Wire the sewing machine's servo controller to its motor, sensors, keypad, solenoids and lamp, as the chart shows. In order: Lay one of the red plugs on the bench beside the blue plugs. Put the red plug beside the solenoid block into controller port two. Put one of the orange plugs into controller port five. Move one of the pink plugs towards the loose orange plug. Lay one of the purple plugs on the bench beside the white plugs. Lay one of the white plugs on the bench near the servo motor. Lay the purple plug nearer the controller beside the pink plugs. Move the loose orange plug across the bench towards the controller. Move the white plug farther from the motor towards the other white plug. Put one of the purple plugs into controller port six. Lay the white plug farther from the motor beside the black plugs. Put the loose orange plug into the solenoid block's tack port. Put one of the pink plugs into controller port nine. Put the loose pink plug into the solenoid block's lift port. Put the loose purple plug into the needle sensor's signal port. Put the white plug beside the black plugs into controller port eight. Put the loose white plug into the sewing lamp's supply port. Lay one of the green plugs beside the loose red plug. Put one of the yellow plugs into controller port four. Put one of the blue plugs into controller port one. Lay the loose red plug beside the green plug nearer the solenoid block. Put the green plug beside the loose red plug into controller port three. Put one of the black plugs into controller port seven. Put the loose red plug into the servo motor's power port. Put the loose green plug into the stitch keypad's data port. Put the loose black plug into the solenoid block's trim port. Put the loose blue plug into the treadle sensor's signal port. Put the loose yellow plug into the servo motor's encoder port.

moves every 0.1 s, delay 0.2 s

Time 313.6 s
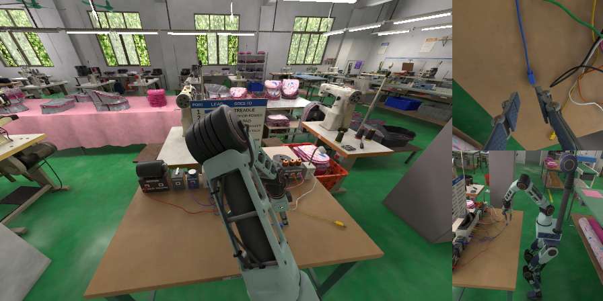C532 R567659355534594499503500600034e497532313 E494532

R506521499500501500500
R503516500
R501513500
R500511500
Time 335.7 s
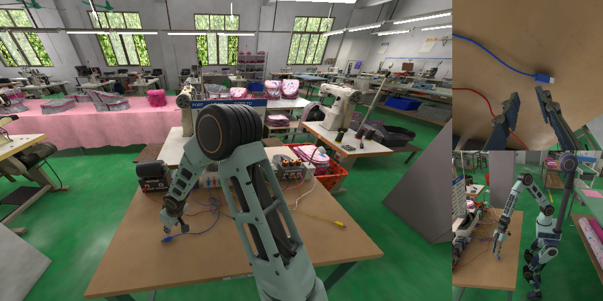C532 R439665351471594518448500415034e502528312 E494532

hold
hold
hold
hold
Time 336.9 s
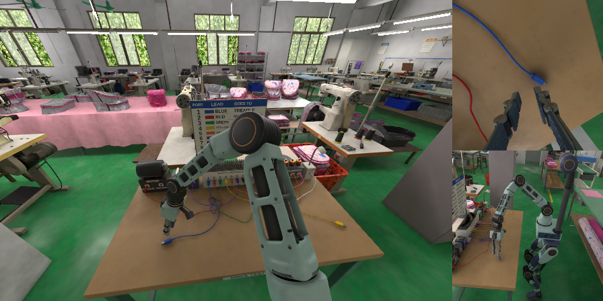C532 R437664348472596492484487402029e517538328 E494532

R495499494490470495500
R496502494492473494500
R498505494494477494500
R499509493496485496500
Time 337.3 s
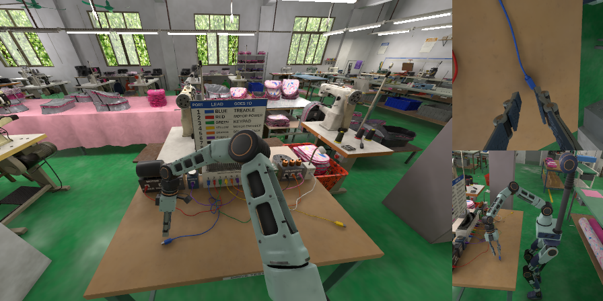C532 R435663346487594468525472407029e516555338 E494532

R501514494498493498500
R503516494
R503515495500500500471
R502509497
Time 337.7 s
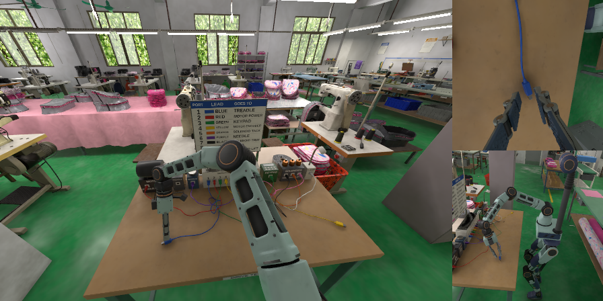C532 R435668344499592462540465415029e508564341 E494532

hold
hold
hold
hold
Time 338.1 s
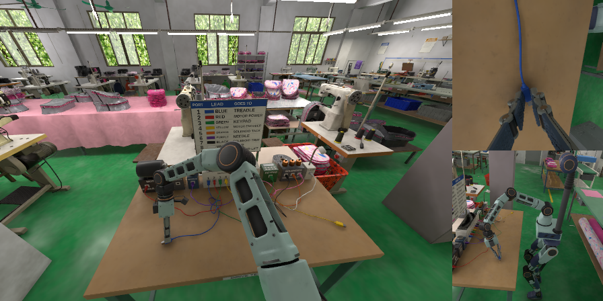C532 R435671343499592462540466415014e508565341 E494532

hold
hold
R493492506500503500500
R486485513500506500500
R478486522500510500500
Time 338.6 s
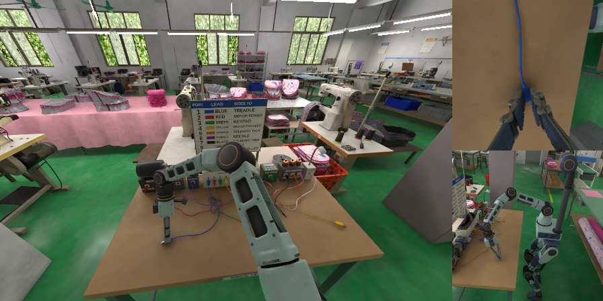C532 R435671343499593462540466415013e508565341 E494532

R472493530500514500500
R472499533500515500500
R476503532501515500500
R480505532501515500500
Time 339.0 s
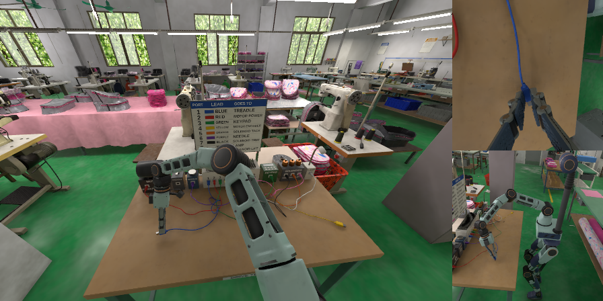C532 R425666354493592462525465410013e500570340 E494532

R484507531501514501500
R489510522500510501500
R495512510501505500500
R498509503501502500500
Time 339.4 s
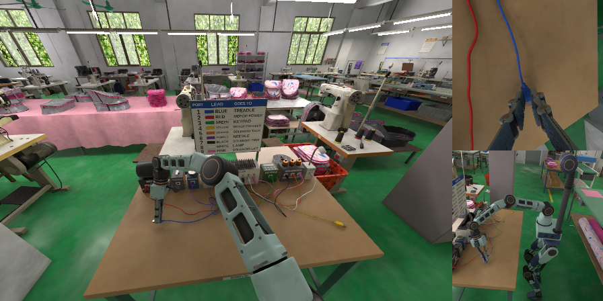C532 R417667365486592465507465406013e495578340 E494532

R500503501
hold
hold
R500500500500500500521
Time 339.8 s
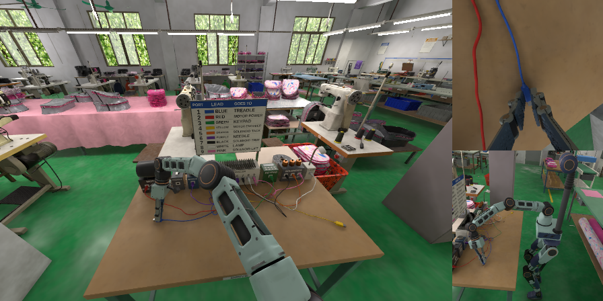C532 R416671368484593466503466406013e493581340 E494532

hold
hold
hold
R500498500
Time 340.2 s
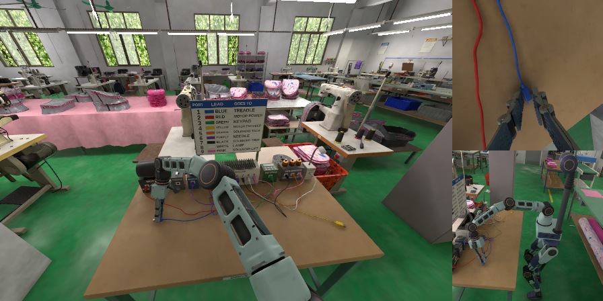C532 R416671368484593466503466406025e493581340 E494532

R500490499502500501500
R501481499505501502500
R502481498511502505500e528460501
R503488497516502509500e536452498
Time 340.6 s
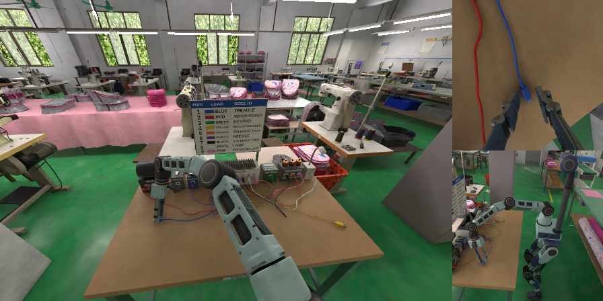C532 R416669368483593467503467406034e495579340 E494532

R505491496518502510500e533451492
R505492496518501509500
R503494497513500507500
hold
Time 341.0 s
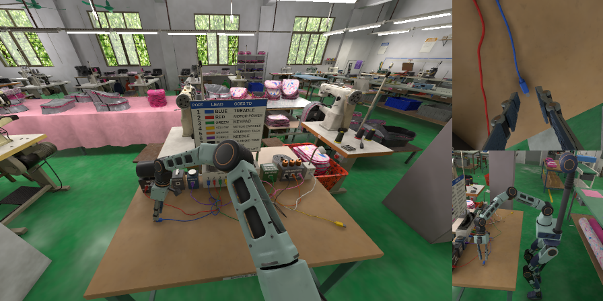C532 R417663367472595488503488401034e507560339 E494532

R500500500501500501500
hold
hold
hold
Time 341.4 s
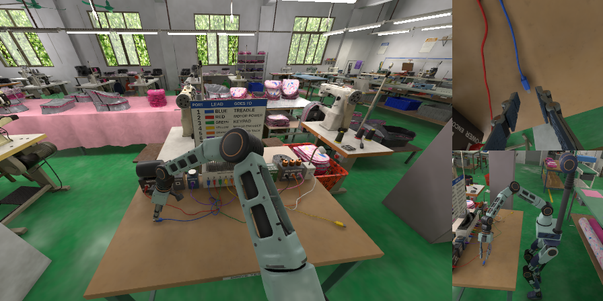C532 R418662366466594499503500400034e511552335 E494532

R510506496500498500500
R520512492500495500500
R522514491500495500500
R516515493500496500500
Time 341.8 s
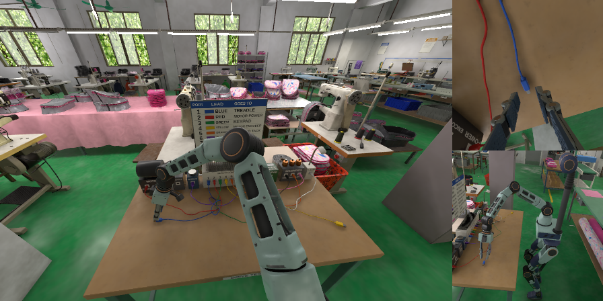C532 R420663365466594499505500400034e512551336 E494532

R509514495
R504513498499499499500
R501512500
R501511501
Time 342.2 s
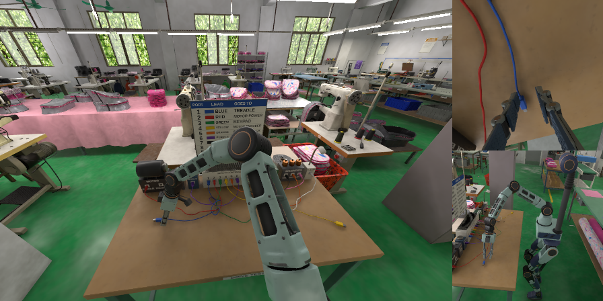C532 R427669362465594497510501401034e516552337 E494532

R501507500
hold
hold
R500501499500500500500
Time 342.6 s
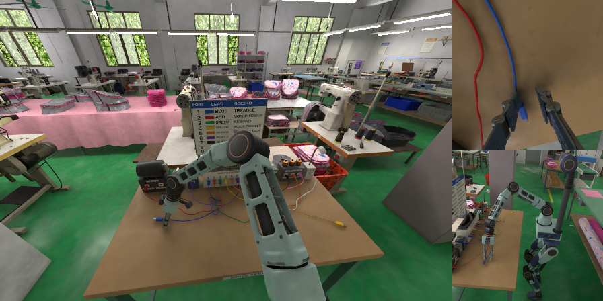C532 R427673363466594496511500401034e515555338 E494532

hold
hold
R500501498
R500501496
R500502494
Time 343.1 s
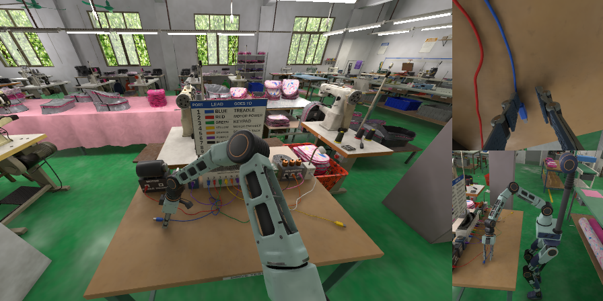C532 R427673362466594497511500401034e515554338 E494532

R500502494
hold
hold
hold
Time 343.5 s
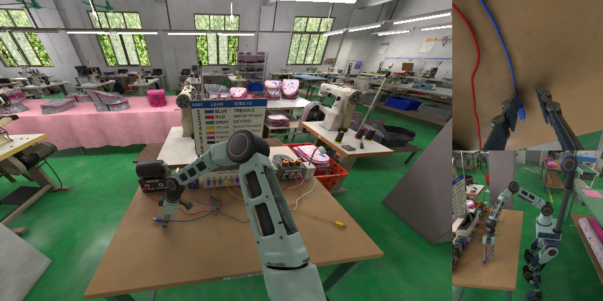C532 R427673361466594497511501401034e515554338 E494532

R500493499498500498500
R499487502496500496480
R495488509491500491500
R493495514486500486500
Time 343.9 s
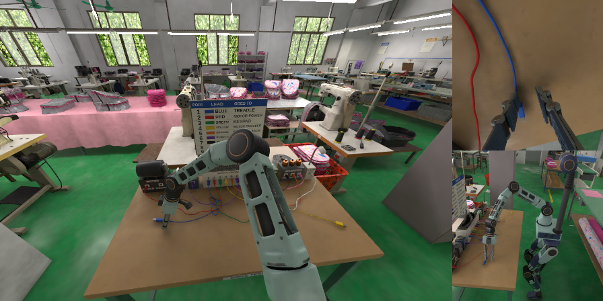C532 R427671361468595495511499401034e515553337 E494532

R492498515484500485500
R493498513486499486500
R495498511488498488500
R495499509491498491500
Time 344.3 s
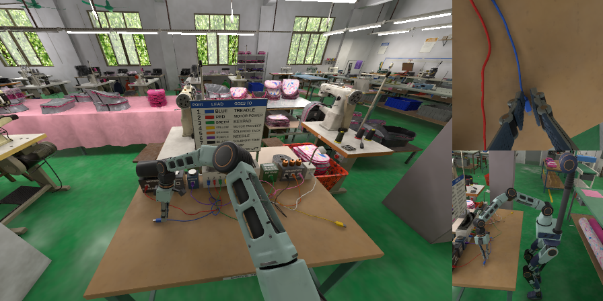C532 R425668366486596477508478403015e505564340 E494532

R496501508494499493500
R497500507495499494500
R499500503496499495500
R500501500498499497500
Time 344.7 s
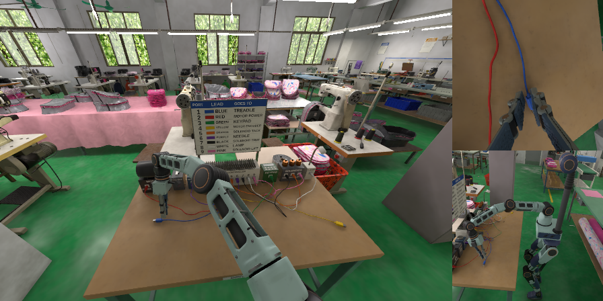C532 R423667371500593463506463407015e484587336 E494532

hold
hold
hold
hold
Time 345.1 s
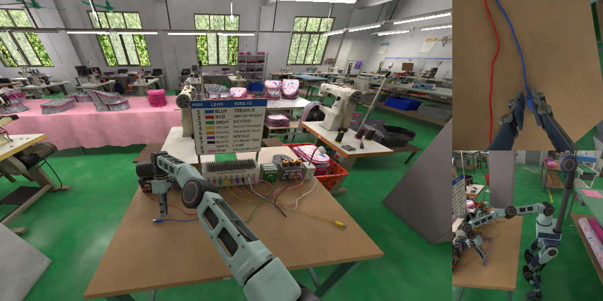C532 R423667371503592461506461408015e480593333 E494532

hold
R499499501
hold
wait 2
R491500498502499500511
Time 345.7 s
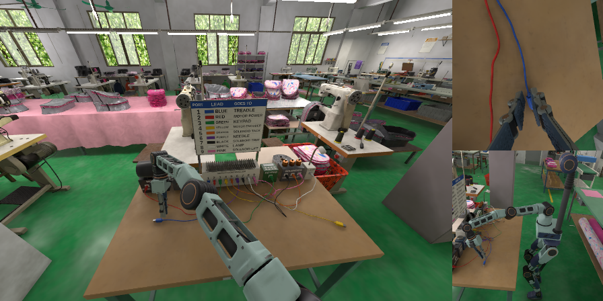C532 R422667371502592461506461408015e479594333 E494532

R482501495503498500500
R481505493504498500500
R487509495503498500500e487512488
R493510496e497502497
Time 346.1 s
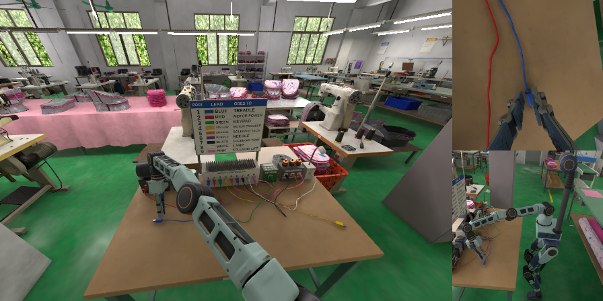C532 R418667370503593464507463407021e475597330 E494532

R497511495e508490507
R501506498
hold
hold
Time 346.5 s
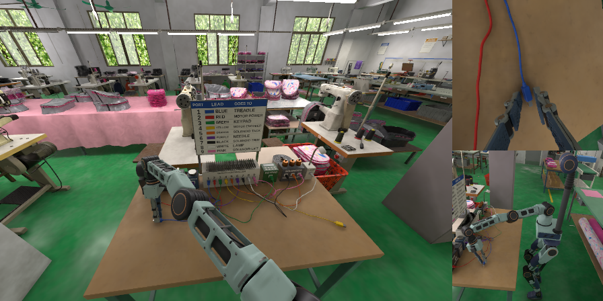C532 R415671367504594466509466406026e474596329 E494532

R500499500500500500484
hold
R500500500
hold
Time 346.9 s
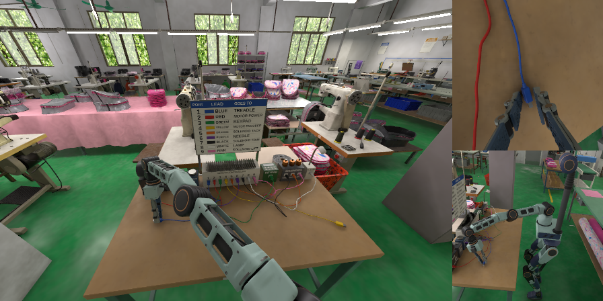C532 R415671367503594466509466406024e474596329 E494532

hold
R500501500500500500494
R500501500500500500504
hold
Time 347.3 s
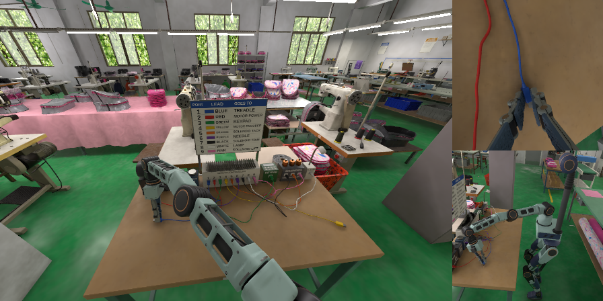C532 R415671367503594466509466406014e474596329 E494532

hold
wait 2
R499500500504500500500
R499499498508501501500
R500498496512501501500
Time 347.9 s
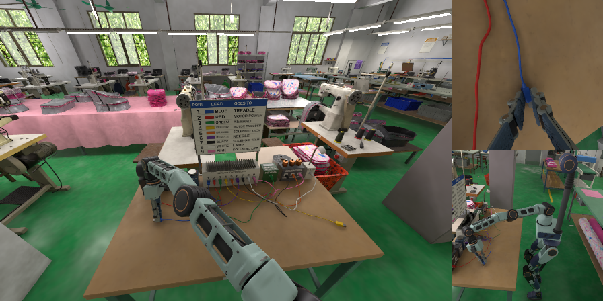C532 R415671367503594466509466406014e474596329 E494532

R500498495515500501500
R501498494517500502500
R502499493518500502500
R502499493519500502500
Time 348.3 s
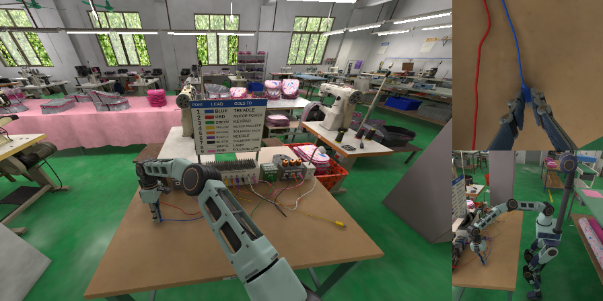C532 R415671366502598483509483402014e483575333 E494532

R500500493519500501500
R501501493518500501500
R501502494519500501500
R502503494519500501500
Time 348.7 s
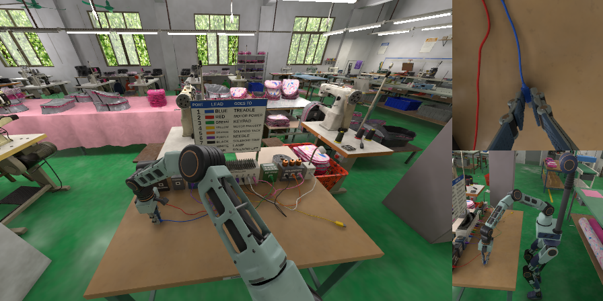C532 R415671364499599511509511401014e485556326 E494532

R501503494518500500500e476485464
R502504494517501500500e474491463
R502504495517501501500e472496461
R502504495515500500500
